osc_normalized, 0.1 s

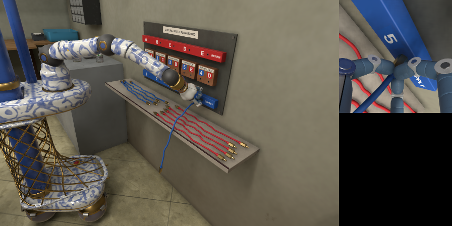R 678 -459 886, 78 6 -62, 37 -84 39, 6, tips 0 -10 133, 5 3 126, -12 10 133. Base. Camera 3 -1203 1314, 49 74 -46, 85 -53 4

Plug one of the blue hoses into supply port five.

[-0.023, -0.005, 0.000, 0.000, 0.000, 0.000, 1.00, 0.000, 0.000, 0.000, 0.000, 0.000, 0.000, 0.000, 0.000, 0.000, 0.002, 0.000, 0.001]
